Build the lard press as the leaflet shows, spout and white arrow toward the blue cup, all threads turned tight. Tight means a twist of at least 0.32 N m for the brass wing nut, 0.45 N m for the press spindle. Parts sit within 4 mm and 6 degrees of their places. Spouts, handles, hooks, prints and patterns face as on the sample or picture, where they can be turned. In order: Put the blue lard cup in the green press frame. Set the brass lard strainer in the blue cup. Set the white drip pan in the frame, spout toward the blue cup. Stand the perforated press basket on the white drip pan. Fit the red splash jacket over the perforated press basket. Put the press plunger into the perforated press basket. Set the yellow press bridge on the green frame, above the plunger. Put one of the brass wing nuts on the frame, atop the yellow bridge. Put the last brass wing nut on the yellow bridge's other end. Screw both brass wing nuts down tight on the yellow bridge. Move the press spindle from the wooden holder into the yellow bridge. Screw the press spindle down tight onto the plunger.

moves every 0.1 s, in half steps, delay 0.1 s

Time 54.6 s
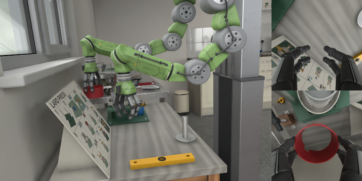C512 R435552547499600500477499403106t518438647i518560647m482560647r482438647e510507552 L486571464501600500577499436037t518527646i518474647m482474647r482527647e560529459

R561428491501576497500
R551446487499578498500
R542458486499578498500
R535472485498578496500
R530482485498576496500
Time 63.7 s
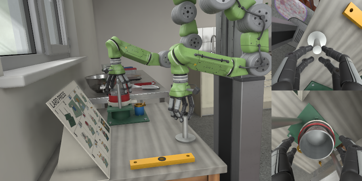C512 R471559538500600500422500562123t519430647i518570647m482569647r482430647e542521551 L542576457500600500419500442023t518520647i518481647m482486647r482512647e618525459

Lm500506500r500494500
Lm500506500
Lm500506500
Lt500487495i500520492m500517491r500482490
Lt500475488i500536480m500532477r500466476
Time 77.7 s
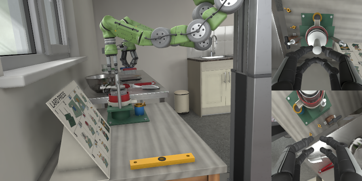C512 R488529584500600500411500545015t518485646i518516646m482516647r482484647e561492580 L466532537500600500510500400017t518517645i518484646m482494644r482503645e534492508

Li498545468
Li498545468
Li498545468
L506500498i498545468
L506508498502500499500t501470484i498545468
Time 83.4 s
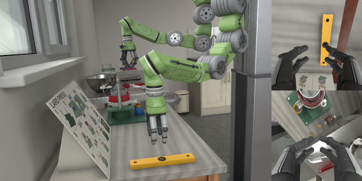C512 R488528584500600500411500545015t518485646i518516646m482516647r482484647e561492580 L514579417500600501510501400048t518532647i518468646m482468647r482532646e576526462

L516532467
L510522487
L504512498
L503506501
hold
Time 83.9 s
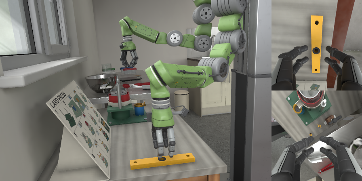C512 R488528584500600500411500545015t518485646i518516646m482516647r482484647e561492580 L517586411500600501510501400048t518532647i518468646m482468647r482532646e576528459

hold
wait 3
L500498504
hold
L500500504
hold
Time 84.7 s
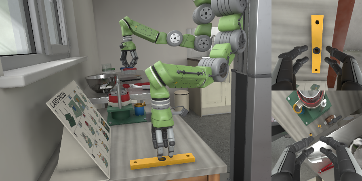C512 R488528584500600500411500545015t518485646i518516646m482516647r482484647e561492580 L516586411500600501510501400048t518532647i518468646m482468647r482532646e576528459

L503498501
L503498501
L503512501
L501528502498498501500
L501536502
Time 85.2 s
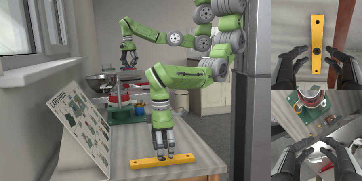C512 R488528584500600500411500545015t518485646i518516646m482516647r482484647e561492580 L516588411500600500510500400048t518532647i518468646m482468647r482532646e576529459

L503534501t500498500i500502500m500502500r500498500
L503526501t500495500i500505500m500505500r500495500
L503516501
L501506502t500495500i500505500m500505500r500495500
Lt500495500i500505500m500505500r500495500
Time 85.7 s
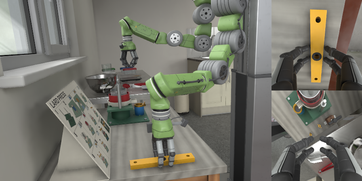C512 R488528584500600500411500545015t518485646i518516646m482516647r482484647e561492580 L516596411500600500510500401039t518528647i518472646m482472647r482528646e577531459

Lt500495500m500505500r500495500
Lt500495500i500505500m500505500r500495500
Lt500501500i500504500m500505500r500501500
Lt500495498i500506498m500507498r500494498
Lt500481493i500524490m500525490r500475490
Lt500469485i500539479m500540478r500458478
L503498501t500465482i500544473m500545472r500453472
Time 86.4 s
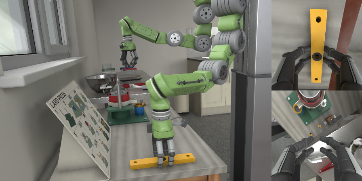C512 R488528584500600500411500545015t518485646i518516646m482516647r482484647e561492580 L516596411500600500510500401029t518523646i518478646m482478646r482523646e577531460

Lr500455473
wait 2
L501478506500506500500
L497460514500514500500
L485438537498524501500
L478422564498530501500
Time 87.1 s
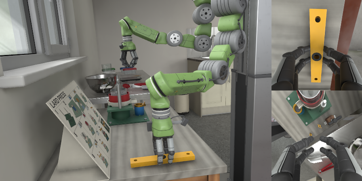C512 R488528583500600501411500545015t518485646i518516646m482516647r482484647e561492580 L516594413500600501506501400027t518521646i518478646m482478646r482521646e577531460

L473422588500534500500
L469426600500536500500
L470432607501536502500
L470432607501536502500
L474432607501536502500
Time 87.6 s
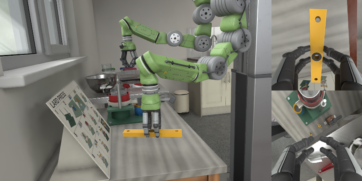C512 R488528584500600500411500545015t518485646i518516646m482516647r482484647e561492580 L509577434500600500476500403027t518521646i518478646m482478646r482521646e578527468

L478430605501536502500
L482428606501536502500
L485424607502538499500
L489424605502540499500
L488422603501540502500
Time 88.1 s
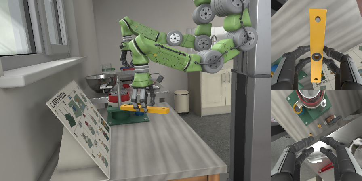C512 R488528584500600500411500545015t518485646i518516646m482516647r482484647e561492580 L504561462500600499446500416027t518521646i518478646m482478646r482521646e577520475

L486422604501540502500
L483424603503540501500
L479428603503540501500
L473432603503540501500
L463438605503538501500
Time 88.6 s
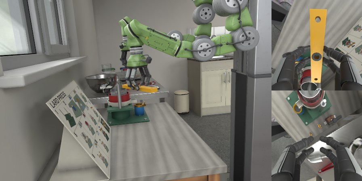C512 R488528584500600500411500545015t518485646i518516646m482516647r482484647e561492580 L499544489500600500419500441027t518521646i518478646m482478646r482521646e572507482

L455446604501536502500e440448543
L448454601501534502500
L441460600501532502500
L436468599503532501500
L434474594503530501500
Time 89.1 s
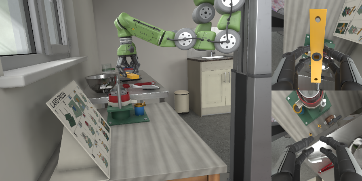C512 R488529584500600500411500545015t518485646i518516646m482516647r482484647e561492580 L487533516501600499405501470027t518521646i518478646m482478646r482521646e556495494

L441484580502524504500
L451492563502518504500
L467500540503510503500
L483504521
L496504506502500504500
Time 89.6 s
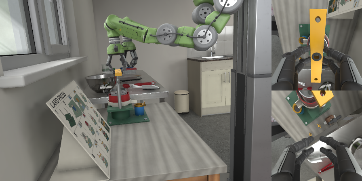C512 R488529584500600500411500545015t518485646i518516646m482516647r482484647e561492580 L472532536502600499401502490027t518521646i518478646m482478646r482521646e541488506

L499500498t500468484m500545472
L502496495
hold
hold
L502492499
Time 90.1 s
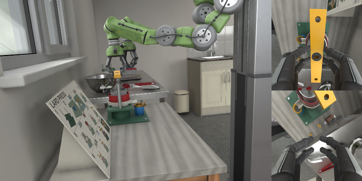C512 R488529584500600500411500545015t518485646i518516646m482516647r482484647e561492580 L471534537500600500401500490027t518521646i518478646m482478646r482521646e540490506

hold
hold
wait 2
L505490496
L507490495
L507490495
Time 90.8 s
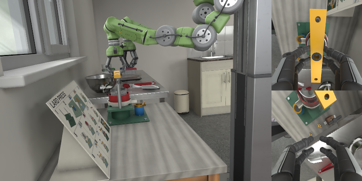C512 R488529584500600500411500545015t518485646i518516646m482516647r482484647e561492580 L471534537500600500401500490027t518521646i518478646m482478646r482521646e540490506

hold
hold
hold
L504500498
L504508498503500501500
L504510498
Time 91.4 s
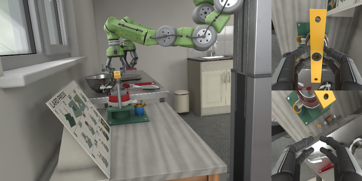C512 R488529584500600500411500545015t518485646i518516646m482516647r482484647e561492580 L471535536500600500401500490027t518521646i518478646m482478646r482521646e540490506

L504508498
L504510498
L506516498
L506516498
L504510498
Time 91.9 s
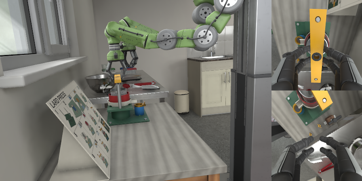C512 R488529584500600500411500545015t518485646i518516646m482516647r482484647e561492580 L471541536500600501401500490027t518521646i518478646m482478646r482521646e541494506

L504502498
hold
hold
L504498498t500483494i500525490m500526489r500475490
Lt500501500i500501500m500501500r500499500
Li500499500m500499500r500501500
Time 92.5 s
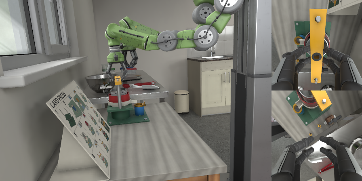C512 R488529584500600500411500545015t518485646i518516646m482516647r482484647e561492580 L471542536500600501401500490027t518522646i518478646m482478646r482522646e541496505

Lt500501500i500499500m500499500r500501500
Lt500501500i500499500m500499500r500501500
Lt500502500i500498500m500498500r500501500
Lt500505500i500494500m500494500r500505500
Lt500505500r500505500
Lt500503500
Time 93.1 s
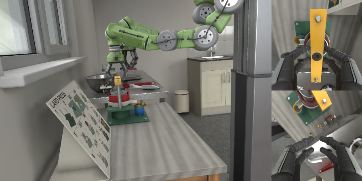C512 R488529584500600500411500545015t518485646i518516646m482516647r482484647e561492580 L471542536500600501401500490039t518528646i518473646m482473647r482527647e541496505

hold
R506506499 L504490498t500505500i500495500m500495500r500505500
R512522502500498500500 L504472498t500511500i500489500m500490500r500511500
R519544505500494500500 L503462486t500515500i500485500m500485500r500515500
R527562508500490500500 L502464464t500514500i500485500m500485500r500515500
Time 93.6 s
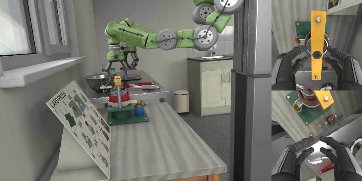C512 R489532584500600500410500544015t518485646i518516646m482516647r482484647e562494580 L471539536500600501401500490057t518537646i518464646m482464647r482536647e541495506

R534580509500488500500 L504472437m500490500
R538594512500488500500 L504476413i500495500r500505500
R540602513500488500500 L503480396
R540604513500488500500e546562502 L501484386
R540602511500488500500 L501486382
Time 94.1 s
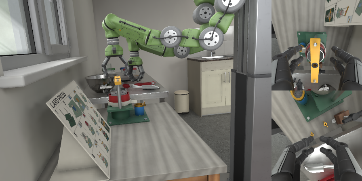C512 R498556588500600500406500534015t518485646i518516646m482516647r482484647e571511581 L471532516499600501401499490080t518548646i518452646m482452647r482548647e543492497

R538600512500490500500 L502486384
R535590511500492500500t500499500 L502488384497500499500e505478450
R527576508501494502500 L500490384e503474451
R519558505501496502500 L497492392e500478454
R512540503 L496498404e496488460
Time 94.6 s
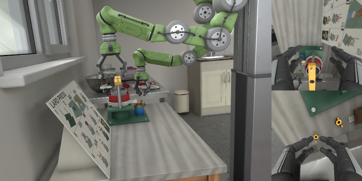C512 R506579590500600500404500527016t518484646i518516646m482516647r482484647e582523581 L471530486500600501401500490080t518548646i518452646m482452647r482548647e545488483

R505522502 L494500426e493492468
R503512501e498504501 L497500447e491498478
R503506501e498496501 L499498468
R503502501 L501498482498500501500
L501498493
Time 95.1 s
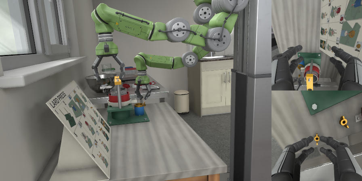C512 R507584591500600500404500527016t518484646i518516646m482516647r482484647e584526581 L469530470500600501401500490080t518548646i518452646m482452647r482548647e544486475

hold
L502498499
hold
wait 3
L502500504
hold
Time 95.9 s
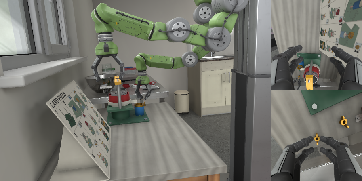C512 R507584591500600500404500527016t518484646i518516646m482516647r482484647e584526581 L469530469500600500401500490080t518548646i518452646m482452647r482548647e544486475

hold
hold
R502514499
R502530499
R501538502
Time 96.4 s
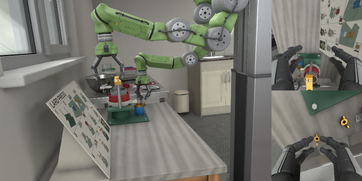C512 R507586591500600500404500527016t518484646i518516646m482516647r482484647e584526581 L469530470500600500401500490080t518548646i518452646m482452647r482548647e544487475

R501536502t500502500i500498500m500497500r500503500
R502528499t500504500i500496500m500495500r500505500
R502514499t500504500m500495500r500505500
R502506499t500504500i500496500m500495500r500505500
Rt500504500i500496500m500495500r500505500
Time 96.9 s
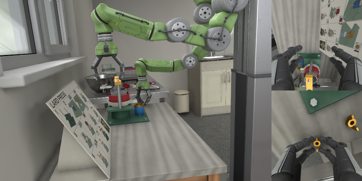C512 R507594591500600500404500527010t518487646i518513646m482512647r482488647e584528581 L469530470500600500401500490080t518548646i518452646m482452647r482548647e544487475

R503498501t500504500i500496500m500495500r500505500
Rt500504500i500496500m500495500r500506500
Rt500504500i500495500m500499499r500501499
Rt500505497i500491496m500490495r500510495
Rt500517490i500474485m500472483r500528483
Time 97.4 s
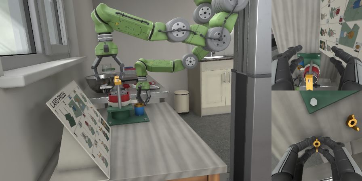C512 R507594591500600500404500527001t518492647i518509647m482509648r482492648e584529581 L469530470500600500401500490080t518548646i518452646m482452647r482548647e544487475

Rt500528481i500461470m500459469r500541469
Rt500530479i500459467m500456466r500544465
Rm500457466r500543466
Rt500529480
hold
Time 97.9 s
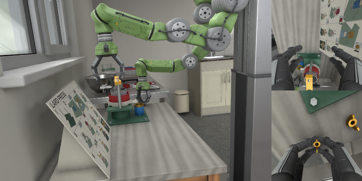C512 R507594591500600500404500527000t518494645i518507645m482507646r482494646e584529581 L469530470500600500401500490080t518548646i518452646m482452647r482548647e544487475

R502496499500498500500
R501486497500492500500
R500472496500482500500
R495458483500464500500
R490450467500446500500
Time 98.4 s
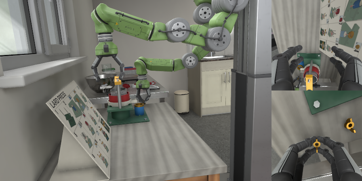C512 R507590590500600500402500517000t518494645i518507645m482507646r482494646e584528580 L469530470500600500401500490080t518548646i518452646m482452647r482548647e544487475

R484440448500434500500
R481434436500428500500
R479432431500424500500
R479430431499424498500
R480430433499424498500
